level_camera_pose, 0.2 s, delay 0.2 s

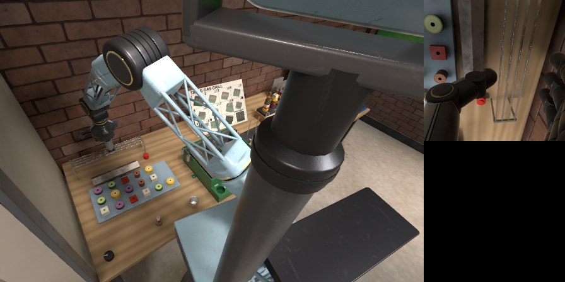R -442 787 753, -7 99 10, -60 -12 79, 69, tips 0 -8 174, 30 84 178, 0 84 178, -30 84 179. Base. Camera 947, 6 68 73, 100 -9 0
R389697438493599510440488579069t500500500i500500500m500500500r500500500 B500500500

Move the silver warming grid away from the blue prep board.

R389697438492599511441487580070
